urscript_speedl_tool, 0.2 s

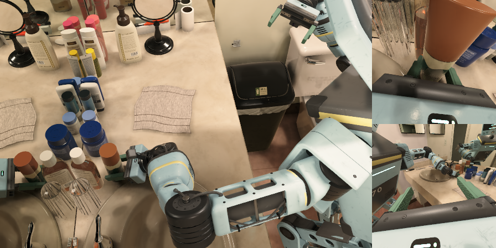R 307 692 902, -55 8 -83, -83 -17 53, 110. L -262 935 545, -91 42 7, 7 -2 100, 51. Camera 1744, -2 79 61, 100 3 0

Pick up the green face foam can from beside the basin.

speedl(in_tool([-0.002, 0.021, 0.035, -0.05, -0.09, 0.04]), a=5) # right
rq_move(70) # right
speedl(in_tool([0.038, 0.028, -0.047, 0.00, 0.00, 0.00]), a=5) # left
rq_move(160) # left
